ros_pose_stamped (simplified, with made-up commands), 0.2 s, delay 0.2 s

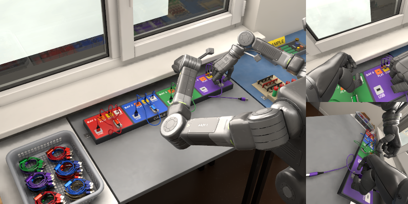R 567 -82 46, 4 8 -100, 0 100 8, 9, tips 18 30 106, 17 65 108, 7 43 74, -10 41 64, -22 39 59. L 639 42 107, 12 -41 -90, -99 1 -14, 6, tips 17 -32 106, 18 -63 108, 6 -44 74, -10 -40 66, -21 -39 60. Base. Camera -456 890 1160, 64 -39 -67, -52 -86 0
right_pose: {position: {x: 0.5669, y: -0.0817, z: 0.0463}, orientation: {x: 0.000, y: 0.999, z: 0.039, w: 0.022}}
right_gripper: {position: 0.0094}
right_thumb: {thumb_x: 0.0176, thumb_y: 0.0297, thumb_z: 0.1058}
right_index: {index_x: 0.0174, index_y: 0.0650, index_z: 0.1081}
right_middle: {middle_x: 0.0066, middle_y: 0.0432, middle_z: 0.0737}
right_ring: {ring_x: -0.0096, ring_y: 0.0407, ring_z: 0.0644}
right_little: {little_x: -0.0215, little_y: 0.0393, little_z: 0.0587}
left_pose: {position: {x: 0.6388, y: 0.0425, z: 0.1065}, orientation: {x: 0.675, y: -0.704, z: 0.195, w: 0.100}}
left_gripper: {position: 0.0060}
left_thumb: {thumb_x: 0.0172, thumb_y: -0.0322, thumb_z: 0.1063}
left_index: {index_x: 0.0179, index_y: -0.0627, index_z: 0.1076}
left_middle: {middle_x: 0.0063, middle_y: -0.0436, middle_z: 0.0744}
left_ring: {ring_x: -0.0096, ring_y: -0.0405, ring_z: 0.0658}
left_little: {little_x: -0.0211, little_y: -0.0388, little_z: 0.0600}
base: {forward: 0.0000, left: 0.0000, turn_left: 0.000}

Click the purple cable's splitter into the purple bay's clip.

right_pose: {position: {x: 0.5755, y: -0.0806, z: 0.0536}, orientation: {x: -0.004, y: 0.991, z: 0.105, w: 0.085}}
right_thumb: {thumb_x: 0.0176, thumb_y: 0.0297, thumb_z: 0.1068}
right_index: {index_x: 0.0172, index_y: 0.0649, index_z: 0.1080}
right_middle: {middle_x: 0.0066, middle_y: 0.0437, middle_z: 0.0736}
right_ring: {ring_x: -0.0096, ring_y: 0.0398, ring_z: 0.0664}
right_little: {little_x: -0.0215, little_y: 0.0392, little_z: 0.0600}
left_pose: {position: {x: 0.6387, y: 0.0422, z: 0.1066}, orientation: {x: 0.675, y: -0.704, z: 0.196, w: 0.099}}
left_gripper: {position: 0.0063}
left_thumb: {thumb_x: 0.0169, thumb_y: -0.0318, thumb_z: 0.1063}
left_index: {index_x: 0.0179, index_y: -0.0626, index_z: 0.1075}
left_middle: {middle_x: 0.0063, middle_y: -0.0437, middle_z: 0.0738}
left_ring: {ring_x: -0.0097, ring_y: -0.0405, ring_z: 0.0652}
left_little: {little_x: -0.0209, little_y: -0.0388, little_z: 0.0600}
